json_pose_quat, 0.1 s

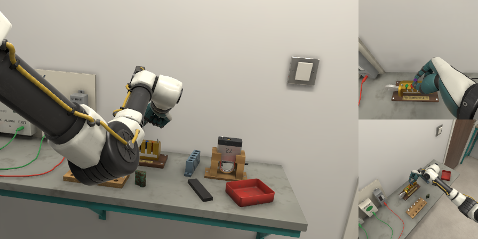R 606 -375 129, 24 56 -80, 92 -40 -1, 1, tips 15 34 124, 16 57 126, 6 44 69, -9 41 61, -21 40 55. Base. Camera -321 -466 441, 96 -3 -29, -1 -100 7
{"arm": {"position": [0.606, -0.375, 0.129], "rotation": [0.177, -0.794, -0.517, -0.266], "gripper": 0.001, "thumb": [0.015, 0.034, 0.124], "index": [0.016, 0.057, 0.126], "middle": [0.006, 0.044, 0.069], "ring": [-0.009, 0.041, 0.061], "little": [-0.021, 0.040, 0.055]}, "base": [0.000, 0.000, 0.000]}

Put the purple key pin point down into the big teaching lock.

{"arm": {"position": [0.609, -0.378, 0.118], "rotation": [0.175, -0.795, -0.517, -0.266], "gripper": 0.000, "thumb": [0.016, 0.041, 0.123], "index": [0.017, 0.050, 0.124], "ring": [-0.010, 0.041, 0.061], "little": [-0.021, 0.040, 0.056]}}
